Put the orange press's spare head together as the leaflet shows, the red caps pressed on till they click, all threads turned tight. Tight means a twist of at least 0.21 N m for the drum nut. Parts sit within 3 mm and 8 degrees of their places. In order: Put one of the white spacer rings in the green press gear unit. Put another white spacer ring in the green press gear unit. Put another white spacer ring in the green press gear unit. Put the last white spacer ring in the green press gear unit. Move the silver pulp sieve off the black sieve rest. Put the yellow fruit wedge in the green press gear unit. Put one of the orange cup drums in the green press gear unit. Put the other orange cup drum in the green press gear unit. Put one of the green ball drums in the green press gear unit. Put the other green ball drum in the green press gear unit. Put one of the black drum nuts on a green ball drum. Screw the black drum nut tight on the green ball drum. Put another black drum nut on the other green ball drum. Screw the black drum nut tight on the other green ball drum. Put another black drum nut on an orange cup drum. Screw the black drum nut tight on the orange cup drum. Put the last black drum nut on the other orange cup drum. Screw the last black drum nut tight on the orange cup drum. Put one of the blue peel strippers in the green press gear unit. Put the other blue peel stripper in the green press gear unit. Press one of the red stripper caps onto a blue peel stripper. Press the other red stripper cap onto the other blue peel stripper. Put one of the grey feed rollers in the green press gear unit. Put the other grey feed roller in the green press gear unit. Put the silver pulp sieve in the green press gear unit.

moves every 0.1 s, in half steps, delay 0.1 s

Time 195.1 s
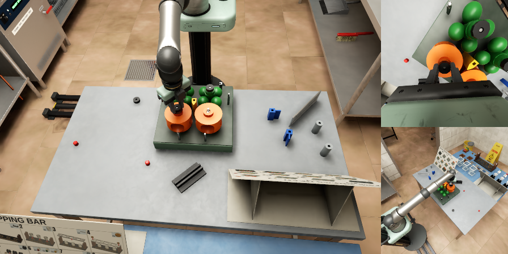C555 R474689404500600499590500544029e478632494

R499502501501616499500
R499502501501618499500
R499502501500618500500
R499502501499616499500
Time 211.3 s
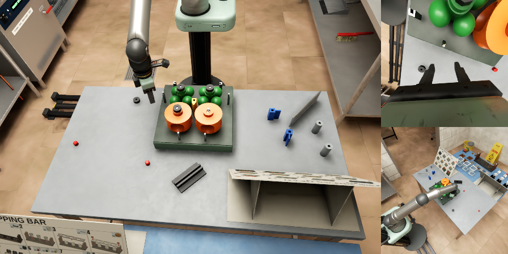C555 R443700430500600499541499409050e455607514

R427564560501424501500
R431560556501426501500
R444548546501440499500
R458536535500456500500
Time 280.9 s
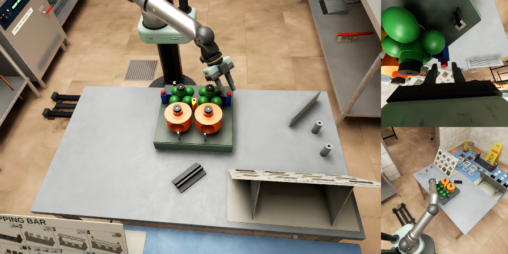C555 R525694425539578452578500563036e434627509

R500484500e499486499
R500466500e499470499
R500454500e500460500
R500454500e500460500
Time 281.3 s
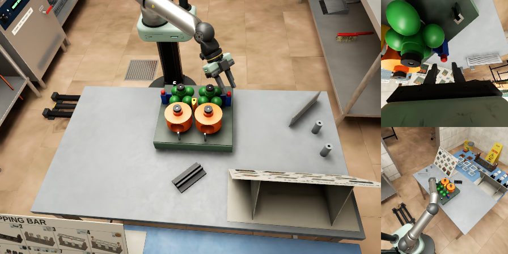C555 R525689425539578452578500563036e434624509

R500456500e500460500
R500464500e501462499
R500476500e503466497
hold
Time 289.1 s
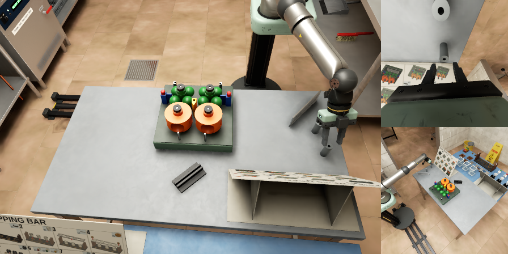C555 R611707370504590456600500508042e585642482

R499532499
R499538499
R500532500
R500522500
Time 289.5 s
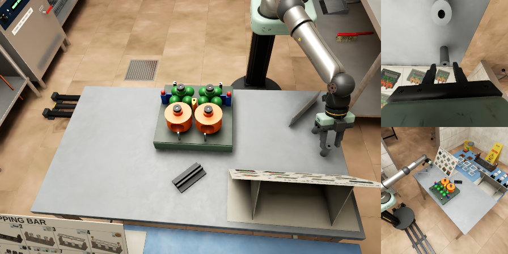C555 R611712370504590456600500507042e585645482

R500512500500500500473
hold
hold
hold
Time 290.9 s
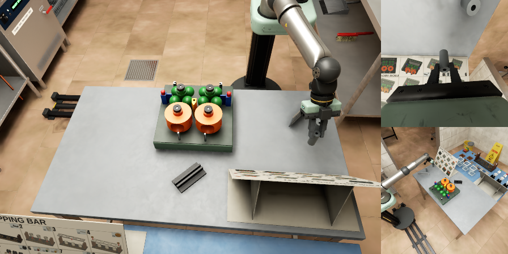C555 R593695372503590456600499505024e574635486

hold
hold
R499500499 B500499500
B500493500
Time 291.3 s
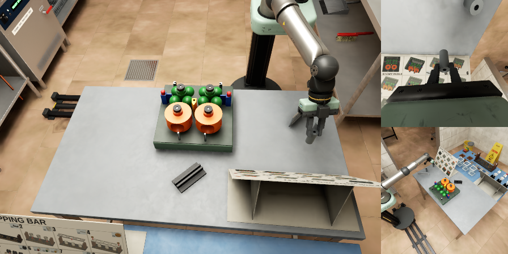C555 R592694372502590456600500505024e573634486

B500483500
B500472500
B500461500
B500452500
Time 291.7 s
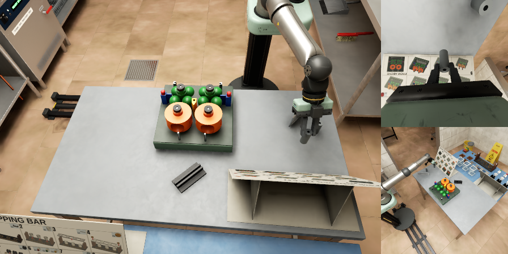C555 R585694372502590456600500505024e567634487

B500444500
B500439500
B500437500
B500437500
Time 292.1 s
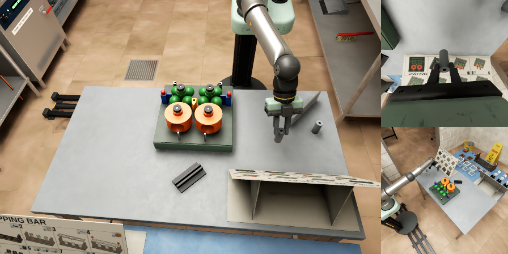C555 R561694375502590456600500505024e543634489

B500439500
B500442500
B500448500
B500456500
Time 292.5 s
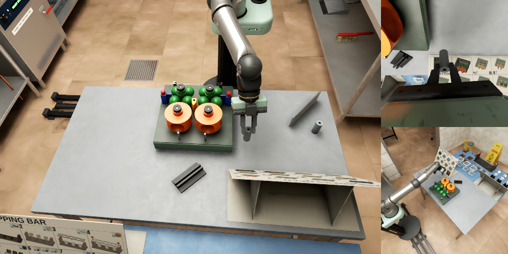C555 R534694378503590456600499505024e516634492

B500466500
B500477500
B500489500
hold
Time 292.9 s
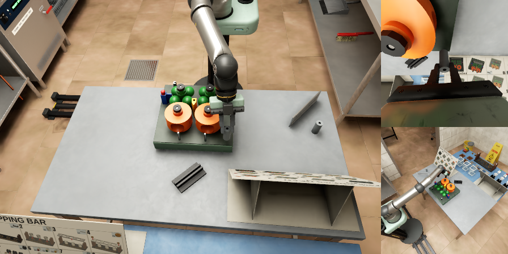C555 R518694379503590456600499505024e500634494

hold
hold
hold
hold
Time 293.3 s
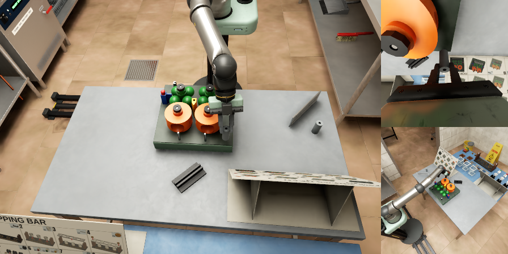C555 R518694379502590456600500505024e500634494

R497496500
R484476502
R465452505500502500500
R436436508
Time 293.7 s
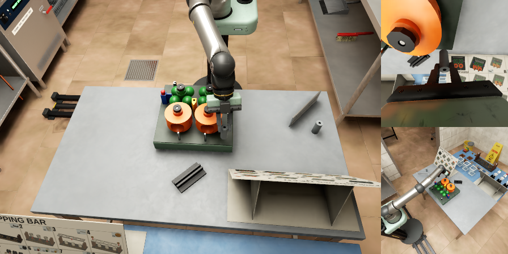C555 R515690379502590456600500505024e499633494

R412434507500504500500
R390452510
R380476512500504500500
R376496513500506500500
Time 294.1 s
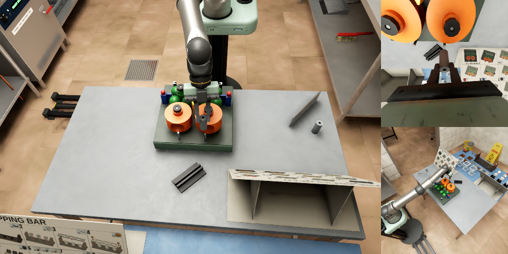C555 R491678382501590456600499501024e490630498

R386510512500506500500
R427532507500504500500e465528505
R470548502
R494538500
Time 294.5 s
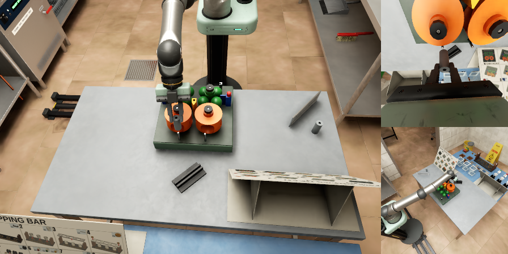C555 R474684384500590456600499498024e482635500

R499514501
hold
hold
hold
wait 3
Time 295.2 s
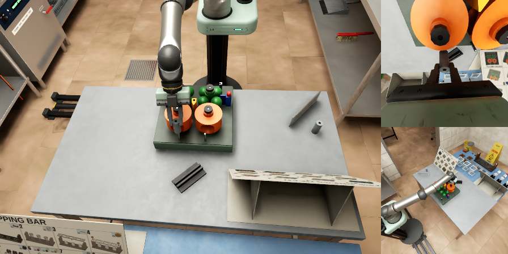C555 R474686384500590456600500498024e482635500

hold
R501502499
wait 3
R501504499
R503512497
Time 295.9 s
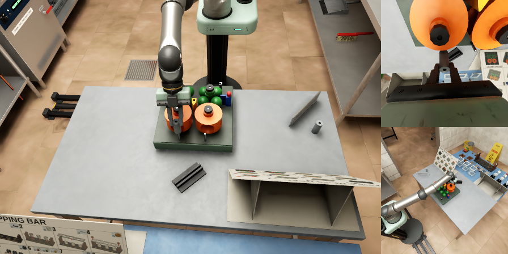C555 R474687384500590456600500498024e482635500

R501516499
R500516500
R500512500
hold
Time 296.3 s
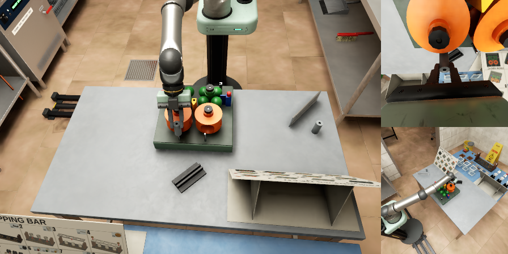C555 R474690383500590456600500498024e482636500

hold
hold
R500524500
R500548500
R500552500
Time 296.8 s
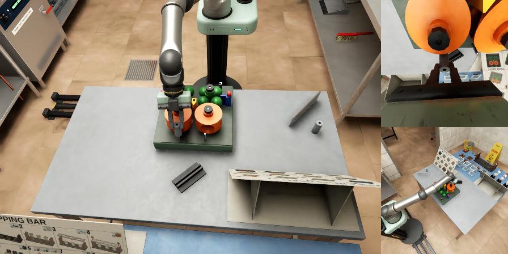C555 R474693383499590456600500498024e481638500

R501538501
R501522501
R501508501501500499500
hold
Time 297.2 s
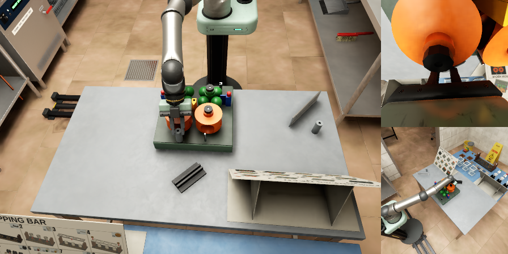C555 R474700383499590456600500498024e480640500

hold
R501502501500500500519
hold
hold
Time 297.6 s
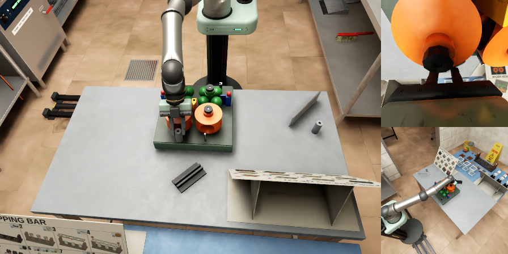C555 R475701383500590456600500498042e480640500

hold
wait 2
R500472500
R506446500
R540444505500496500500
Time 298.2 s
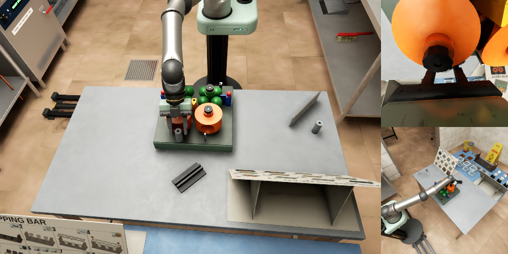C555 R474698383500590456600499498042e480639500

R576458507500492500500
R603476511500490500500e516462504
R616492512500490500500e520468503
R620500511500488500500e528474497
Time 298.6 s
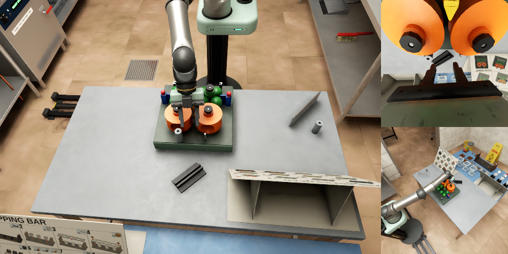C555 R492689385502590456600500504042e485629501

R623498514501488499500e532478495
R622502512501488499500
R620506511500488500500
R622514512500490500500
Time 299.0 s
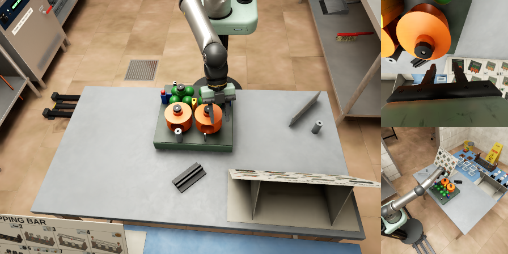C555 R519689388506590456599499513042e493624499

R620518514500490500500
R619520512500488500500e549506484
R619524512500488500500e551514482
R616526512500490500500e556516482
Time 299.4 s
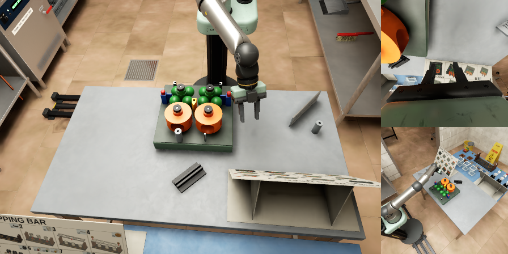C555 R543692390509590457598500520042e502624497

R619524512500490500500
R619524512500488500500
R619524512500488500500
R619524512500488500500
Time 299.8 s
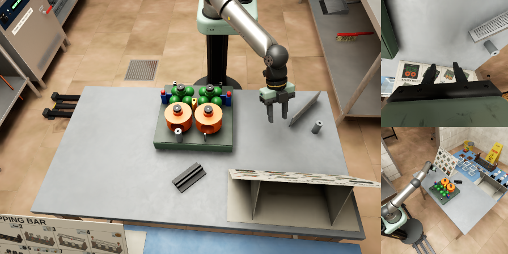C555 R569698392513590458596500529042e516628493

R619524512500488500500e578536492
R616524512500490500500e578544495
R610522513500490500500e581544500
R591518510499492499500e569536503
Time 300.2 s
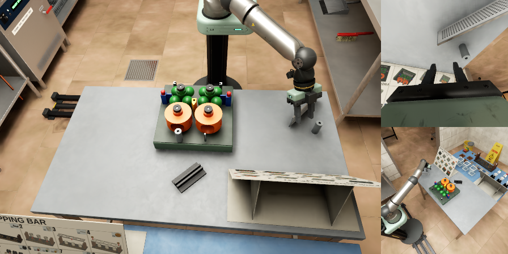C555 R596703395516590460593500537042e534636491

R564514506499494499500e551530505
R534508502
R514502503
hold
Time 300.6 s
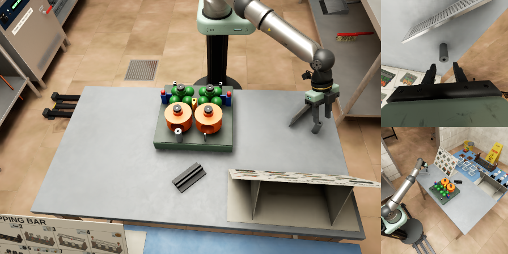C555 R611707396518590460591499541042e546643492

hold
hold
R497514497
R496530496
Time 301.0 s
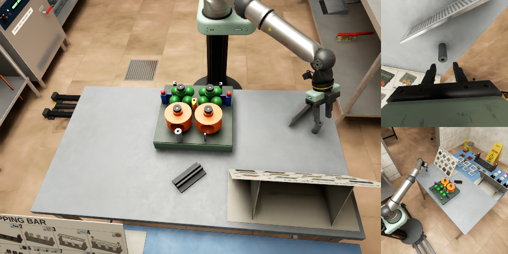C555 R611707396519590460591499541042e546643492

R497538497
R500532500
R501522501
R500512500499500501473
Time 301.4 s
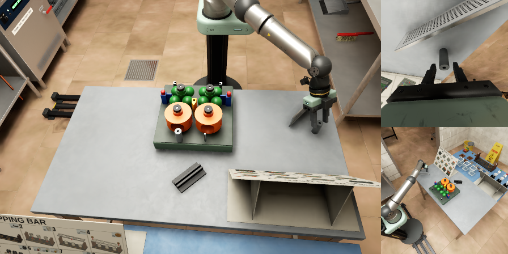C555 R610714396519590460591499541042e546647491

hold
R500500500
hold
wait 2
R487476499500502500500
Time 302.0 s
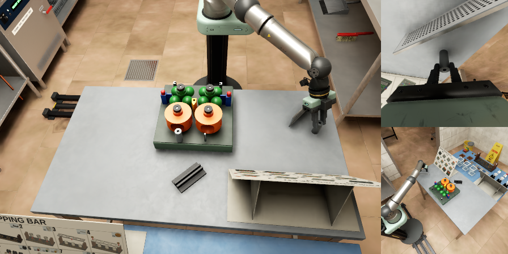C555 R610715396518590459591500541025e546647491

R467454496500504500500
R429448490501510499500
R398458484503516500500e428456497
R381460482501518501500e421456501
